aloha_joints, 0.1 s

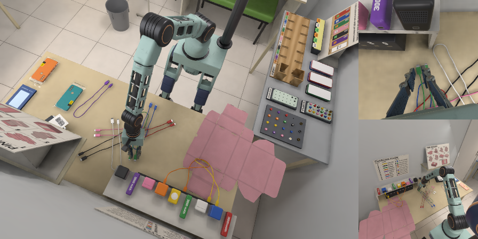R joints 22 52 13 92 1 18 -33, 649 -93 49, 34 9 -94, 28 -96 1, 21. Torso joints 380. Base. Camera 819 102 1105, -38 -4 -92, -34 93 10
[0.383, 0.910, 0.224, 1.612, 0.013, 0.321, -0.573, 0.16, 0.380, 0.000, 0.000, 0.000]

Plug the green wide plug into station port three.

[0.381, 0.914, 0.222, 1.612, 0.012, 0.317, -0.572, 0.16, 0.380, 0.000, 0.000, 0.000]
